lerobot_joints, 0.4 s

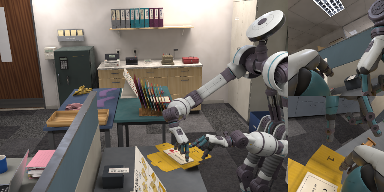R joints 67 13 -62 79 74 -75 -49, 658 140 863, 2 -8 -100, -19 98 -8, 85, tips 21 -14 152, 21 129 153, 8 54 93. L joints -1 4 8 125 15 -25 5, 602 261 931, 74 -13 -66, -67 -19 -72, 82, tips 22 14 152, 22 -124 154, 9 -54 93. Torso joints 531. Base. Camera 1187 1667 1714, -19 -94 -28, -98 20 -3
{"right_j1.pos": 66.6, "right_j2.pos": 13.4, "right_j3.pos": -62.1, "right_j4.pos": 79.4, "right_j5.pos": 73.6, "right_j6.pos": -75.0, "right_j7.pos": -48.7, "right_grip.pos": 72, "right_thumb_x.pos": 21.4, "right_thumb_y.pos": -14.0, "right_thumb_z.pos": 151.8, "right_index_x.pos": 21.2, "right_index_y.pos": 129.2, "right_index_z.pos": 152.8, "right_middle_x.pos": 8.0, "right_middle_y.pos": 54.3, "right_middle_z.pos": 92.6, "left_j1.pos": -1.4, "left_j2.pos": 4.1, "left_j3.pos": 8.0, "left_j4.pos": 125.3, "left_j5.pos": 15.0, "left_j6.pos": -25.0, "left_j7.pos": 5.3, "left_grip.pos": 69, "left_thumb_x.pos": 21.7, "left_thumb_y.pos": 13.5, "left_thumb_z.pos": 151.9, "left_index_x.pos": 21.5, "left_index_y.pos": -124.3, "left_index_z.pos": 154.4, "left_middle_x.pos": 8.7, "left_middle_y.pos": -54.3, "left_middle_z.pos": 92.8, "t1.pos": 531.2, "forward.pos": 0.0, "left.pos": 0.0, "turn_left.pos": 0.0}

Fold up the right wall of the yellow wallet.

{"right_j1.pos": 63.5, "right_j2.pos": 18.1, "right_j3.pos": -58.8, "right_j4.pos": 84.7, "right_j5.pos": 74.0, "right_j6.pos": -71.5, "right_j7.pos": -46.9, "right_grip.pos": 61, "right_thumb_x.pos": 21.5, "right_thumb_y.pos": -6.5, "right_thumb_z.pos": 152.9, "right_index_x.pos": 21.2, "right_index_y.pos": 115.2, "right_index_z.pos": 154.1, "right_middle_x.pos": 8.0, "right_middle_y.pos": 54.3, "right_middle_z.pos": 92.5, "left_j1.pos": -1.3, "left_j2.pos": 3.9, "left_j3.pos": 7.9, "left_j4.pos": 125.3, "left_j5.pos": 14.8, "left_j6.pos": -25.0, "left_j7.pos": 5.2, "left_grip.pos": 69, "left_thumb_x.pos": 21.7, "left_thumb_y.pos": 13.7, "left_thumb_z.pos": 152.2, "left_index_x.pos": 21.4, "left_index_y.pos": -129.4, "left_index_z.pos": 152.4, "left_middle_x.pos": 8.7, "left_middle_y.pos": -54.6, "left_middle_z.pos": 92.3, "t1.pos": 531.2, "forward.pos": 0.0, "left.pos": 0.2, "turn_left.pos": 0.0}
